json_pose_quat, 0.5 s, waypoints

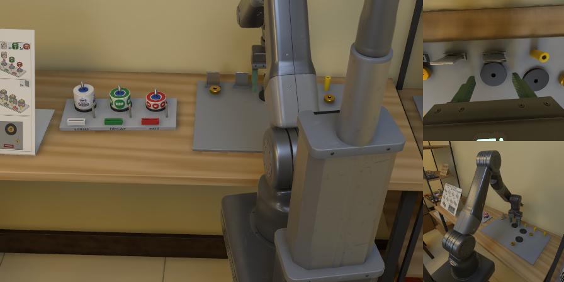R 567 -70 41, 1 0 -100, -12 -99 0, 74. Base. Camera -807 298 975, 77 -12 -62, -14 -99 1
{"arm": {"position": [0.567, -0.070, 0.041], "rotation": [0.000, 0.998, -0.059, 0.004], "gripper": 0.074}, "base": [0.000, 0.000, 0.000]}

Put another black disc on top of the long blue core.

{"arm": {"position": [0.568, -0.068, 0.038], "rotation": [0.000, 0.998, -0.057, 0.003]}}
